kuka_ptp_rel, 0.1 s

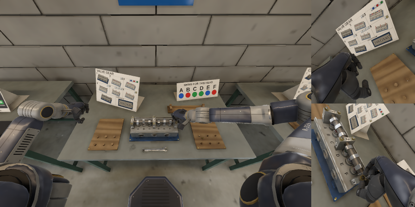R joints 47 92 -126 106 44 -26 56, 461 -137 150, 0 0 -100, 82 57 0, 10, tips 18 29 106, 18 65 108, 6 44 73, -10 40 63, -22 39 58. L joints 93 63 -81 106 60 -68 9, 447 403 242, 0 0 -100, -100 -1 0, 20, tips 17 -22 106, 17 -72 108, 6 -43 74, -10 -40 66, -22 -39 60. Torso joints 684. Base. Head 0 49. Camera 111 1 742, 66 0 -75, 0 -100 0

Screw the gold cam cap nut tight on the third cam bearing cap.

R: PTP_REL {A1 0.73, A2 -0.54, A3 0.14, A4 0.86, A5 -1.05, A6 -0.68, A7 0.29}
R: GRIP(9.4)
L: GRIP(20.8)
